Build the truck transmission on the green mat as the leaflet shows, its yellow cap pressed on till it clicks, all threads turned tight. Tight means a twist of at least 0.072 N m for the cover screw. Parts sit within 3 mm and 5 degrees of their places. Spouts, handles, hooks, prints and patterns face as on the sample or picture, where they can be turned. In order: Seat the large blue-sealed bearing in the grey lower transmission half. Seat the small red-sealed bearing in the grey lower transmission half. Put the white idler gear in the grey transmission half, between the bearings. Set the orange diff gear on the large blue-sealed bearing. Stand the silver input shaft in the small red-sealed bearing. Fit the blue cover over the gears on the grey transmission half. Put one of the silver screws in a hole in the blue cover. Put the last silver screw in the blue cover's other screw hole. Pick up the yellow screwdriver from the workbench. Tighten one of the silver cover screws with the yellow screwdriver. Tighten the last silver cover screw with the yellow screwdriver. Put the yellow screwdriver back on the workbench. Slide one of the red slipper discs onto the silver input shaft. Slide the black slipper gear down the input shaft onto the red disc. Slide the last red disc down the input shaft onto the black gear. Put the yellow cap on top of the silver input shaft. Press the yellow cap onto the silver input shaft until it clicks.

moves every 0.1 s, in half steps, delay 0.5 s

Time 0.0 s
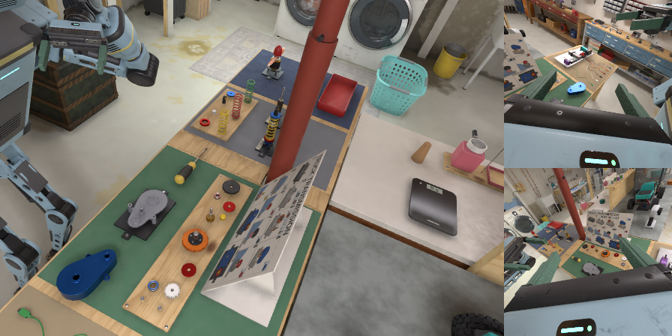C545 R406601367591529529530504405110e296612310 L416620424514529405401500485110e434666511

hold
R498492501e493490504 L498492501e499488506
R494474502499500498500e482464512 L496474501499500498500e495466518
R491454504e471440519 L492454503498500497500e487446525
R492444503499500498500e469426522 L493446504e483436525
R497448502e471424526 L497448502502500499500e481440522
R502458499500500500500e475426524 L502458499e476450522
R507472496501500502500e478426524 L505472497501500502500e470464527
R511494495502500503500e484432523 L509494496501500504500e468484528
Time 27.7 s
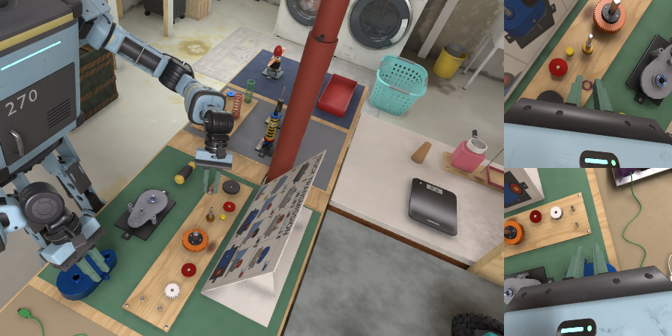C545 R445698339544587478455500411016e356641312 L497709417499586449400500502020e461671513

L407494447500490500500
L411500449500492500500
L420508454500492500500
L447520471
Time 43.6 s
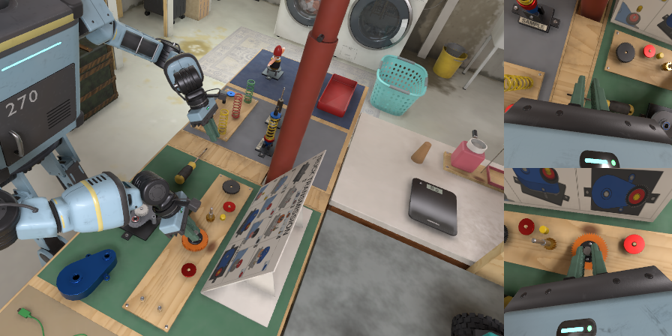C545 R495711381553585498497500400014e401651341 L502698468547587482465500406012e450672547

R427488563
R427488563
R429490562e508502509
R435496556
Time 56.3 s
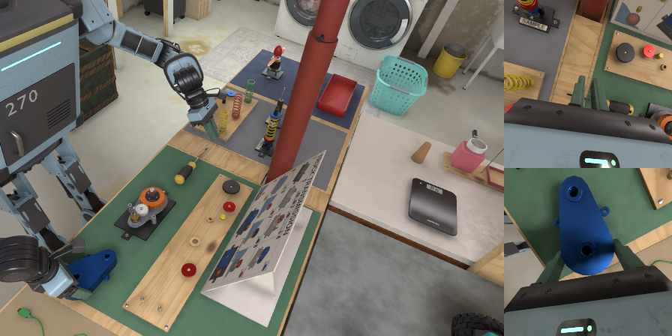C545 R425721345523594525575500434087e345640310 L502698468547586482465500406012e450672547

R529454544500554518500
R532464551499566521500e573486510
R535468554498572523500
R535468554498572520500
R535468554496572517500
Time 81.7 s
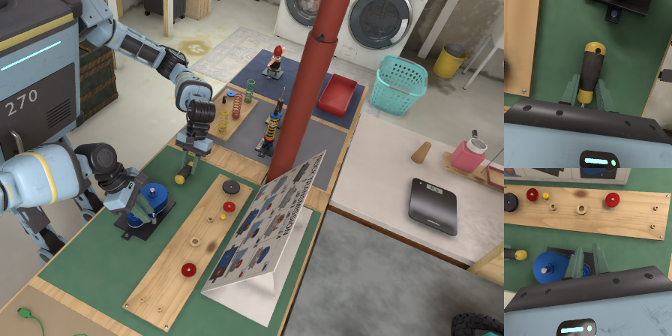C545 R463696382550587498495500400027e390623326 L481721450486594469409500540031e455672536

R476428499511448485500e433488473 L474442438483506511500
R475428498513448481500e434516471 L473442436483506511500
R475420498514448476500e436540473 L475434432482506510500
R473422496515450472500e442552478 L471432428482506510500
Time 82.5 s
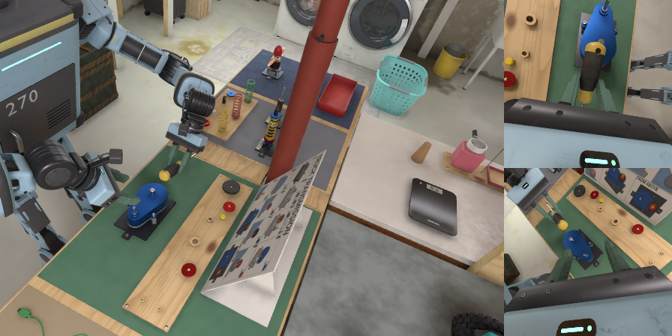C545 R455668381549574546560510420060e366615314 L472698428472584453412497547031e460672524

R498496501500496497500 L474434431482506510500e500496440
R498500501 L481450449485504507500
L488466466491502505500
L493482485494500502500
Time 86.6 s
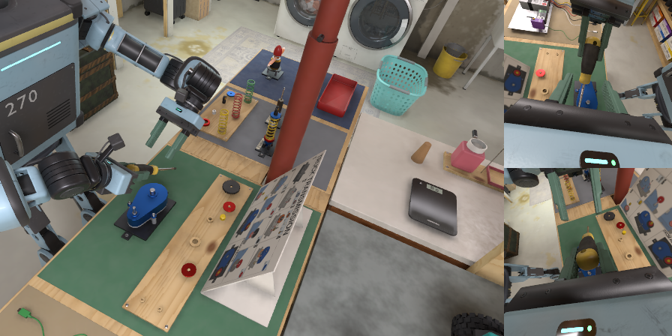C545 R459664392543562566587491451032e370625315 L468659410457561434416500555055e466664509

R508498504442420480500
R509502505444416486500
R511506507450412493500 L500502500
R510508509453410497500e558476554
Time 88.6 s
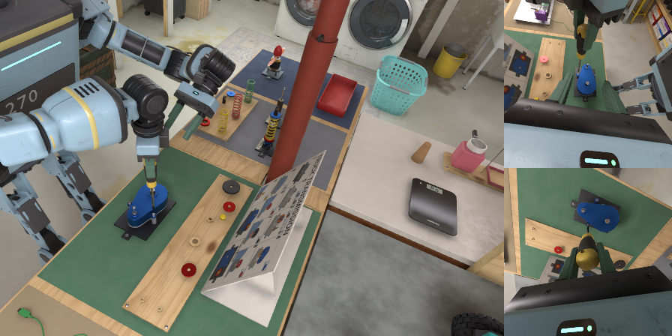C545 R464668395500600500482500598032e406610345 L474658424457561434416500555055e465664518

R500504500502582499500
R502506499502600499500e498488501
R500506500502596499500
R501506502502560499500
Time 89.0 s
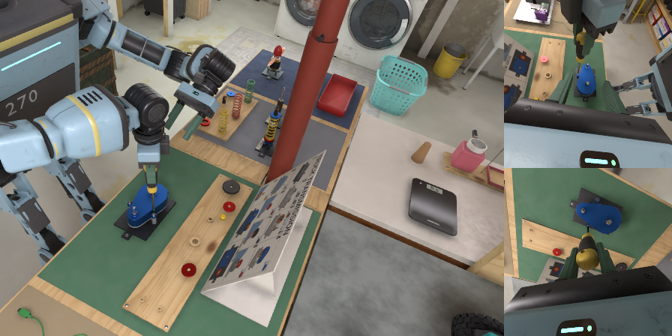C545 R464672395500600500483500598032e406612345 L474658424457561434416500555055e465664518

R501506502502522499500
hold
hold
R500504500502544499500
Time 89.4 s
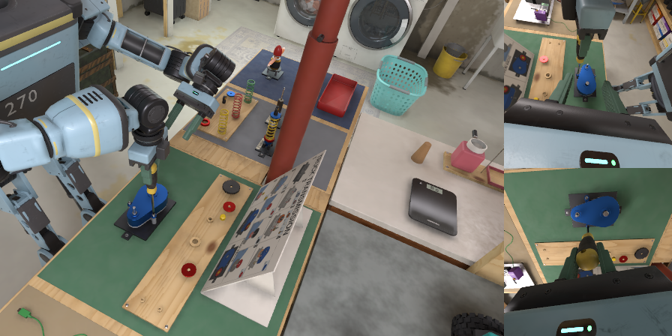C545 R464672395500600499532501595032e406611345 L474659424457561434416500555055e465664518

R500504500502590499500
R499506498503606497500
R500506500502606496500e496486501
R500506500500606497500
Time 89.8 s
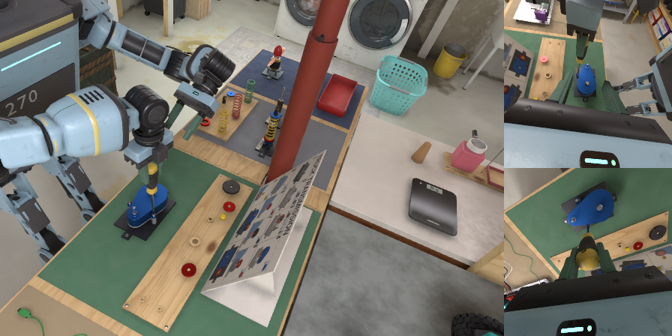C545 R464673395500600499557501582032e406610345 L474659424457561434416500555055e465664518

R501506502502608499500
R500506500502608499500
R500506500500606497500e498482504
R498506501500606497500
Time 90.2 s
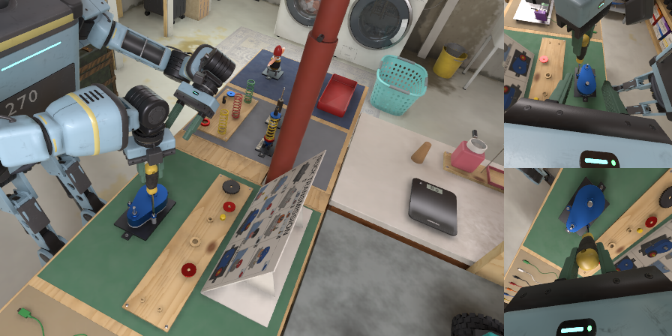C545 R464673395500600500594500533032e405608346 L474658424457561434416500555055e465664518

R500506503500608497500
R501506502500608497500
R501506502502606499500e496480508
R501506502500606497500
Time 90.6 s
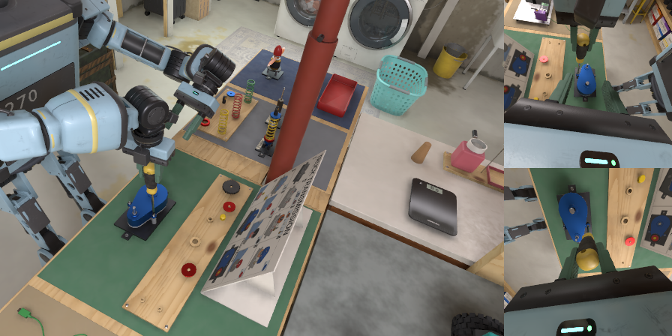C545 R464673395499600500593501464032e405606346 L474659424457561434416500555055e465664518

R501506502500608497500
R503506500500608497500
R503506500502608499500
R503506500500608497500e496476514
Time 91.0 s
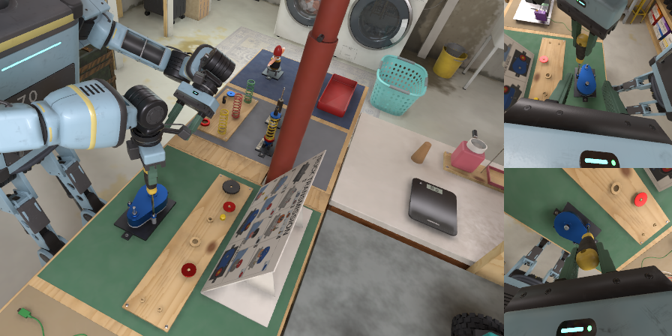C545 R463673395499600500529500404032e405600348 L474658424457561434416500555055e465664518

R501506502500606497500
R503506500499606498500
R503506500500608500500
R502506499502608499500e497472521
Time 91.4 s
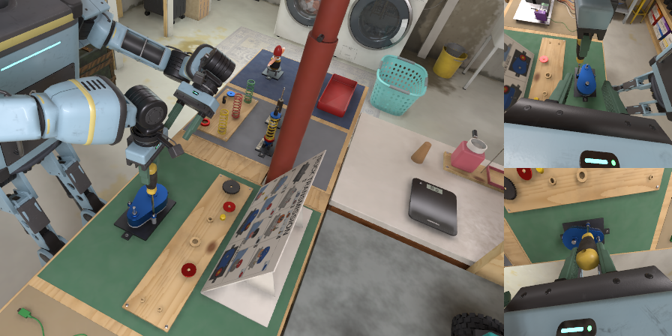C545 R463673395500600500459500409032e404597350 L474658424457561434416500555055e465664518

R500506500502596499500
R500500500499546498500
R500494500498488501500
R500492500498442501500
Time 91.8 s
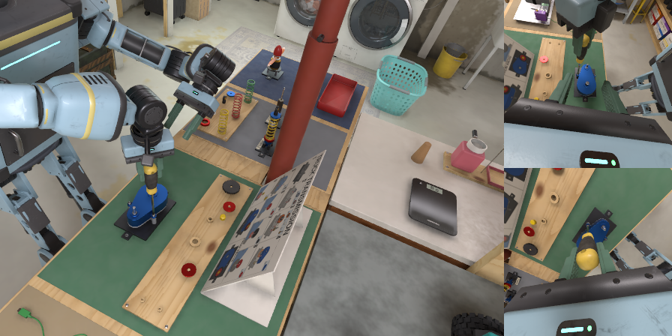C545 R464673396500600500403500476032e404592354 L474658424457561434416500555055e465664518

R500494500500412500500
R499500498500400500500
R499500498498398501500
R500500500498398501500
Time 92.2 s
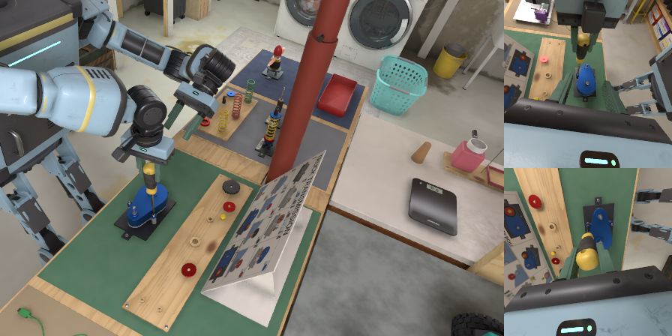C545 R464672396501600500403501524032e403588356 L474659424457561434416500555055e465664518

R500500500500398500500
R499500498501398502500
R499500498498398501500e502518490
R500500500498398501500
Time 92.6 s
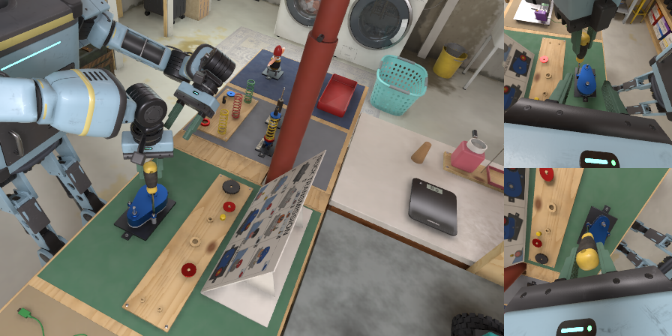C545 R464672395500600500409501459032e403593352 L474658424457561434416500555055e465664518

R500500500498398501500
R502500499500398500500
R500500500501396502500e502514493
R502500499498396501500
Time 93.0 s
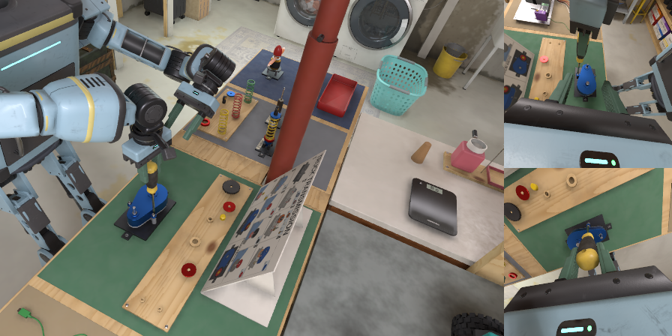C545 R464671395500600501464501407032e404598349 L474658424457561434416500555055e465664518

R502500499498398501500
R500500500498398501500
R500500500500398500500
R500500500500398500500e502514496
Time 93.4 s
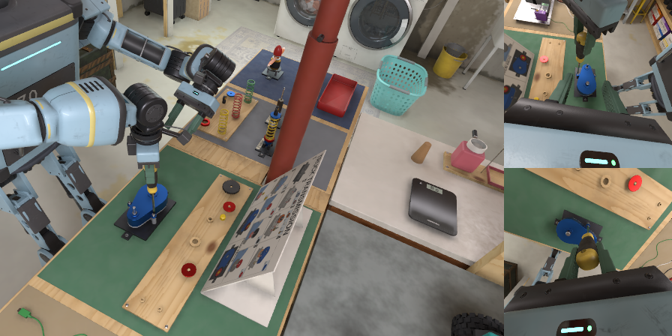C545 R464671395500600500540500408032e404602347 L474658424457561434416500555055e465664518

R502500499500398503500
R503500500498396501500
R501502502498396501500e502510499
R501500502498398501500
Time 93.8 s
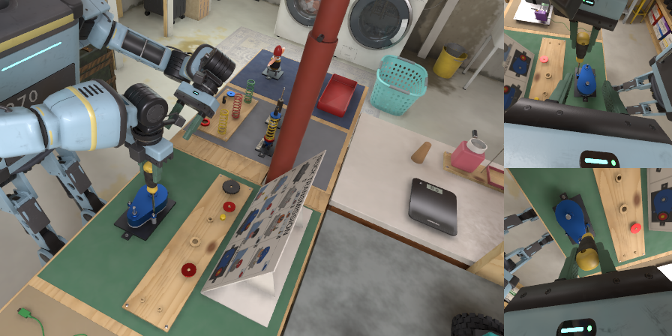C545 R464671395500600500593500464032e405606346 L474658424457561434416500555055e465664518

R500500500498398501500
R500502500498398501500
R501498502500398500500
R501500502498398501500e502506499
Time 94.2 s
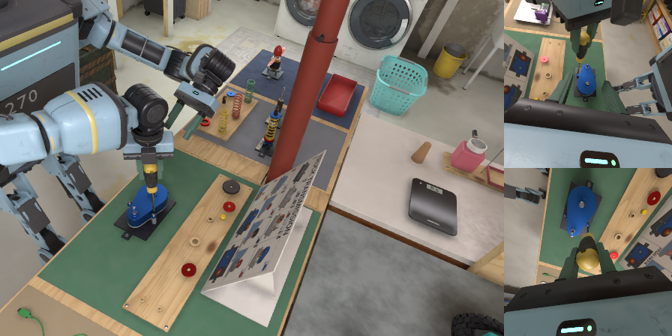C545 R464672395500600500592500540032e405609345 L474659424457561434416500555055e465664518

R500500500498404501500
R498500501498440501500
R500498500500480500500
hold
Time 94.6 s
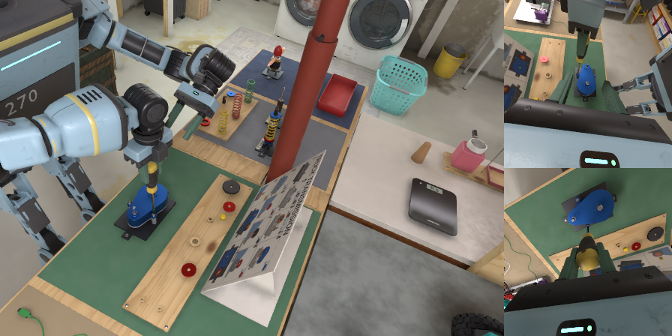C545 R464672395500600499546500589032e406611345 L474659424457561434416500555055e465664518

R500500500
R500500500500500500500
R500506500
R500512500500508500500
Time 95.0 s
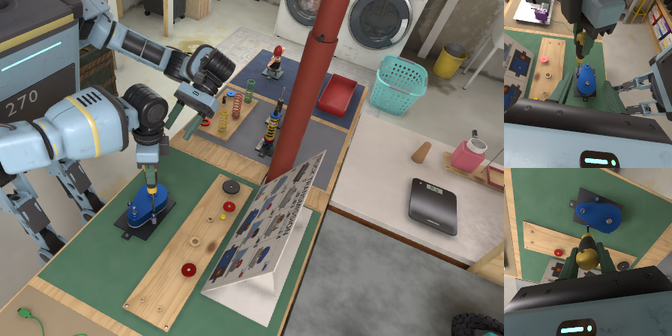C545 R464672395501600500483500599032e406612344 L474658424457561434416500555055e465664518

R500510500500546500500
R502506499502586499500
R502506499502606499500e498488501
R502506499502610499500
R500504500500610497500
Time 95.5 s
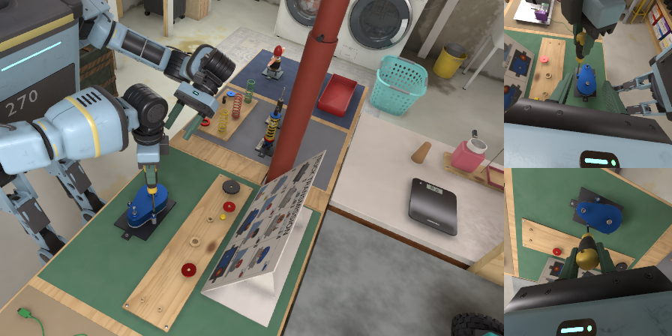C545 R464672395500600500482500598032e406613344 L474658424457561434416500555055e465664518

R500506500500608497500
R500506500500608497500e496486501
R500506500500610497500
R500506500500610497500
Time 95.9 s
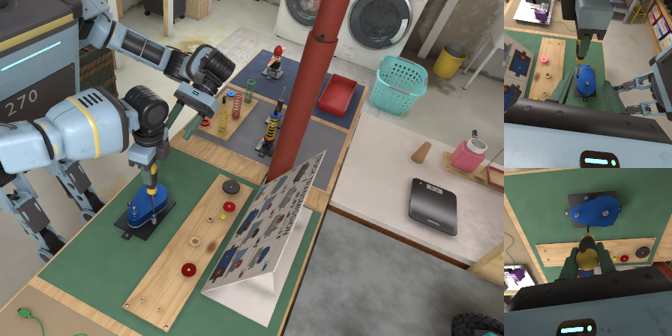C545 R464673395500600500535500594032e406612345 L474659424457561434416500555055e465664518

R500506500502610496500
R500506500502610496500e496484501
R500506500500610497500
R501506502500608497500
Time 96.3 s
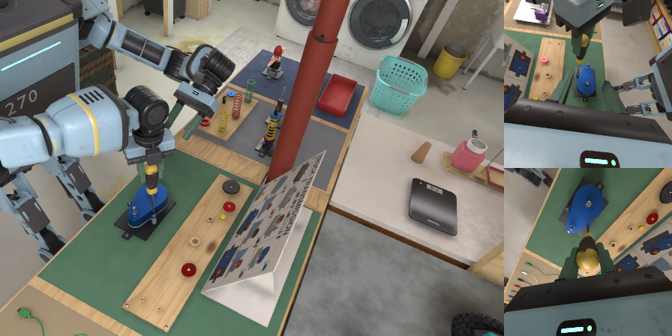C545 R464673395499600499593501538032e406609346 L474658424457561434416500555055e465664518

R501506502500608497500
R501506502500610497500e497482505
R501506502500610497500
R501506502500610497500
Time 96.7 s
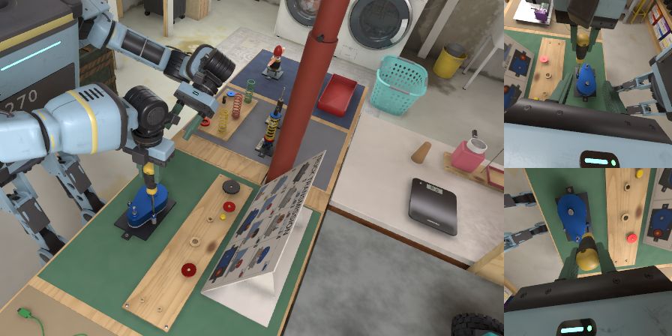C545 R464673395499600500585501447032e405605347 L474658424457561434416500555055e465664518

R501506502500610497500
R501506502500610497500e495476509
R501506502500608497500
R501506502500608497500
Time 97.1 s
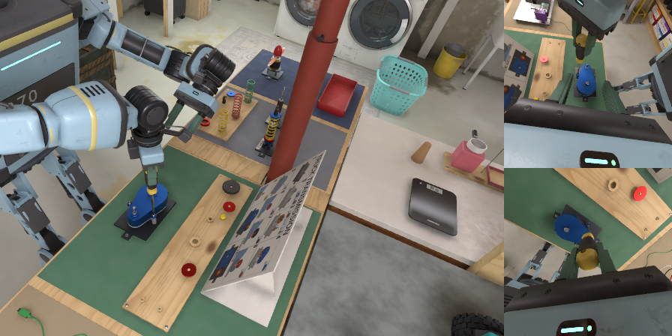C545 R464673395499600500519500402032e405601348 L474658424457561434416500555055e465664518

R503506500500610497500
R502506499502610499500
R502506499502602499500e497474518
R500506500499564498500
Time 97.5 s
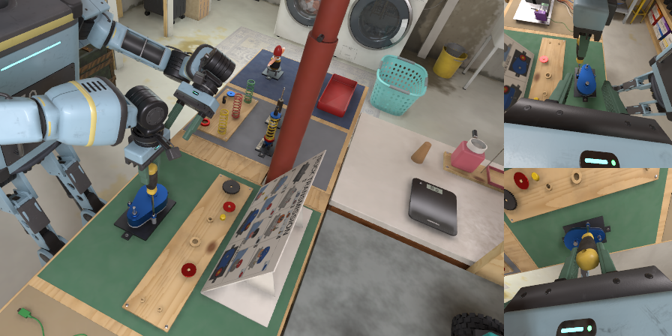C545 R464673395500600500440500420032e404597350 L474658424457561434416500555055e465664518

hold
R502506499500504500500
R502506499
R500506500500498500500
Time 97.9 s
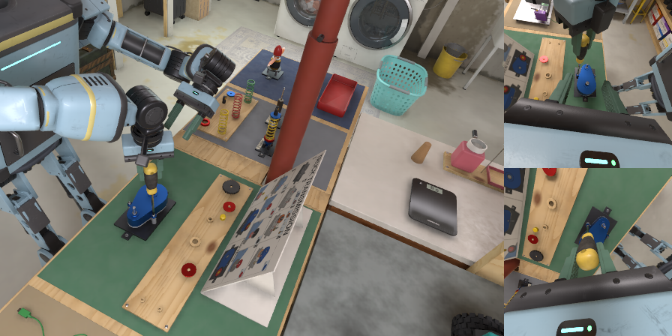C545 R464673395500600501401500489032e403592353 L474658424457561434416500555055e465664518

R500498500499484498500
R500492500500466500500
R500490500500436500500
R498496501498408501500
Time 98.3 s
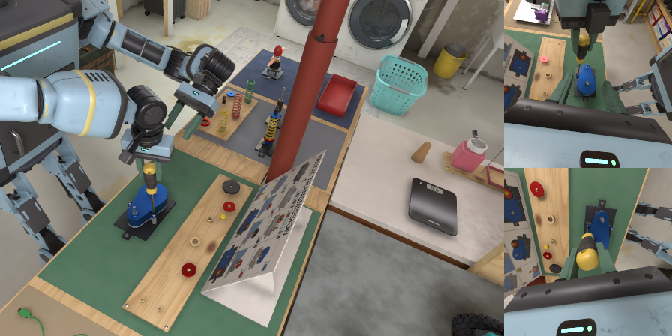C545 R464673395500600501400500508032e403591354 L474659424457561434416500555055e465664518

R500500500498396501500
R500500500500394500500
R499500498500396500500
R499500498498396501500
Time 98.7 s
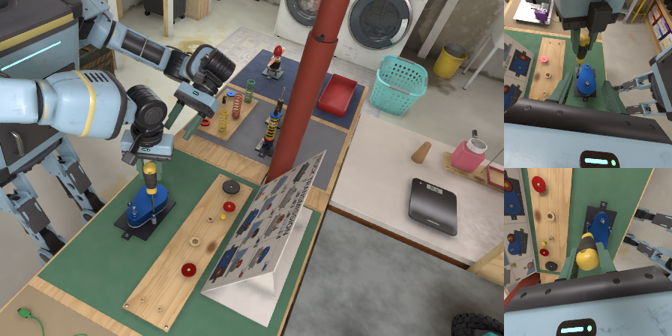C545 R464672396500600501401500488032e403592353 L474658424457561434416500555055e465664518

R500500500498394501500e502516493
R500500500500394500500
R500500500500394500500
R500502497498396501500
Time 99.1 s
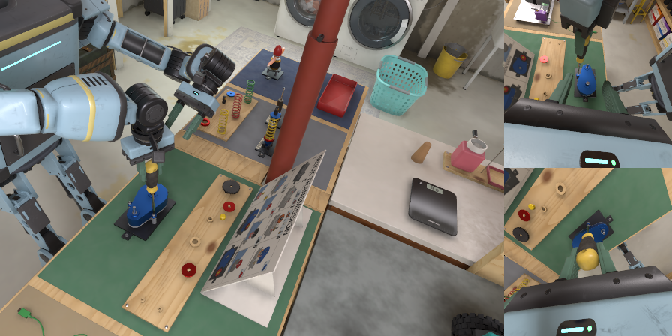C545 R464671396500600501430500428032e404596350 L474658424457561434416500555055e465664518

R500500497498396501500
R502500499498394501500e502512496
R500500500500394503500
R500500500498394501500
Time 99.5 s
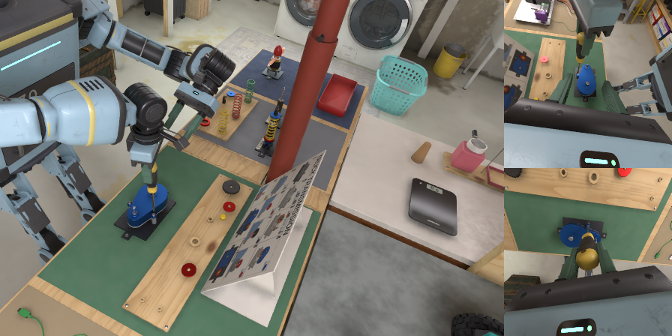C545 R464671395500600500513500401032e404602347 L474658424457561434416500555055e465664518

R502500499500394500500
R502500499498394501500
R502500499498396501500e502508499
R501500502500396503500
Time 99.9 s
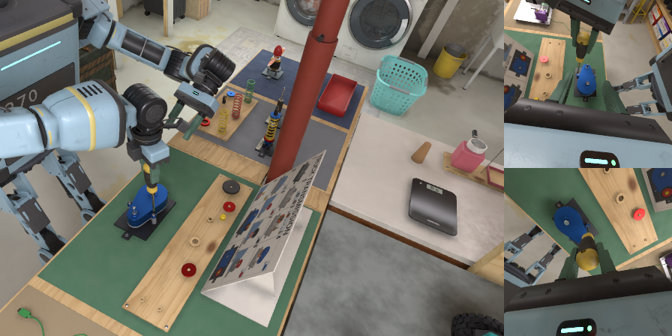C545 R464672395500600500581500441032e405605346 L474658424457561434416500555055e465664518

R501500502498394501500
R501500502498394501500
R501498502498394501500
R501500502498394501500e500506497
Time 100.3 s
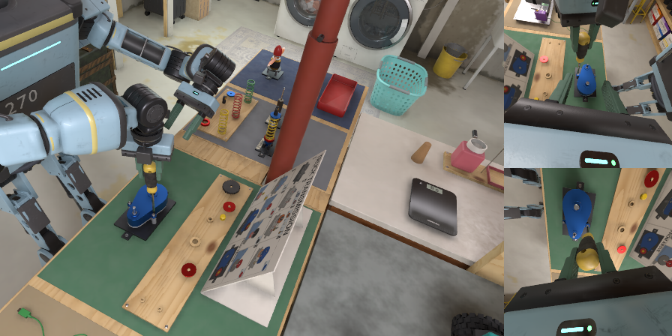C545 R464672395500600500600500508032e405608345 L474658424457561434416500555055e465664518

R500500500501396502500
R500500500500402503500
R500506500498438501500
R501512502500486500500
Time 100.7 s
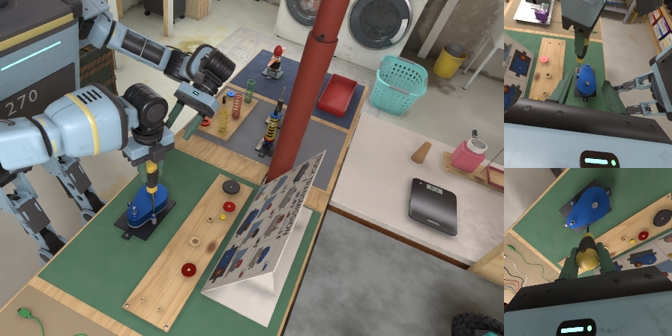C545 R464671395500600499564500577032e406611345 L474658424457561434416500555055e465664518

R500510500502544499500
R500504500500588497500e497490500
R500504500500606497500
R502502499502608499500
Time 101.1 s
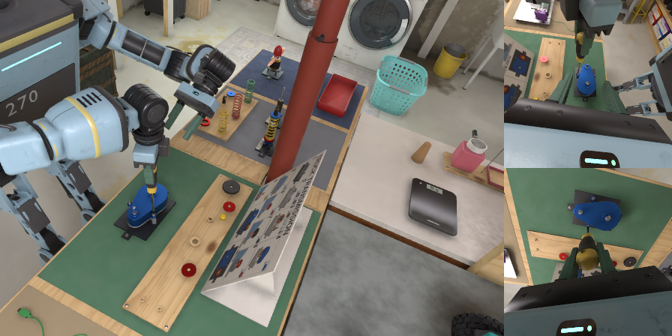C545 R464672395500600500485500599032e406613344 L474658424457561434416500555055e465664518

R500502497502608499500e497488500
R499502498502610499500
R498504501500610497500
R498504501500608497500
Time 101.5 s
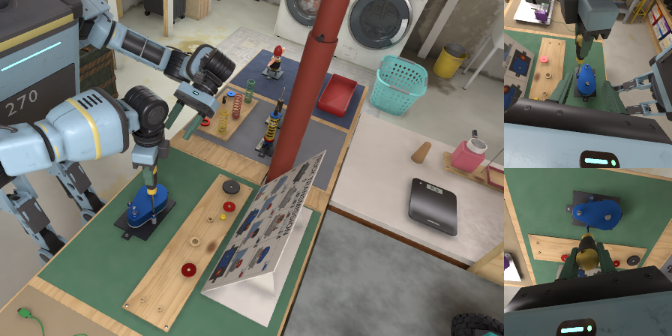C545 R464673395500600500526500597032e406612345 L474658424457561434416500555055e465664518

R500504500502608499500e497486503
R500504500503608497500
R498504501502608499500
R500504503502608499500
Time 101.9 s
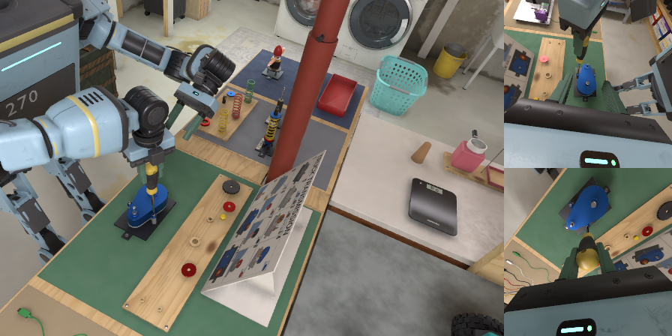C545 R464673395500600500589500546032e406610345 L474659424457561434416500555055e465664518

R500504503502608499500e498484504
R500504503500608497500
R500504503500610497500
R501504502502610499500
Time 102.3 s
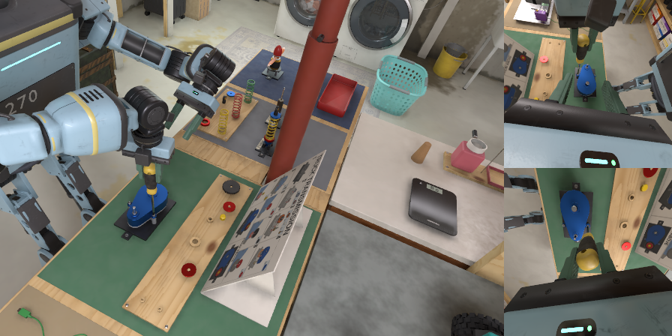C545 R464673395499600500594500466032e405607346 L474658424457561434416500555055e465664518

R501504502502608499500e496482508
R501504502500608497500
R501504502500608497500
R503504500502608499500
